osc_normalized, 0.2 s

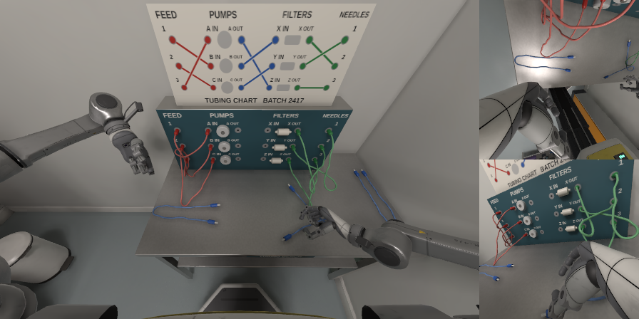R 368 -228 101, 0 76 -65, 100 2 2, 17, tips 16 28 122, 18 74 123, 7 47 80, -11 44 71. L 446 272 330, -77 -64 1, 0 1 100, 17, tips 16 -27 122, 17 -74 123, 7 -47 80, -11 -44 72. Base. Head 0 46. Camera 136 0 685, 69 0 -72, 0 -100 0

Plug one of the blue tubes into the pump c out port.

[-0.012, -0.003, -0.035, -0.071, -0.013, 0.163, 0.69, 0.000, 0.000, 0.000, 0.000, 0.000, 0.000, 0.000, 0.000, 0.000, 0.000, 0.000, 0.000, -0.003, 0.001, 0.001, 0.000, 0.000, 0.000, 0.67, 0.000, 0.000, 0.000, 0.000, 0.000, 0.000, 0.000, 0.000, 0.000, 0.000, 0.000, 0.000, 0.000, 0.000, 0.000, 0.000, 0.000]
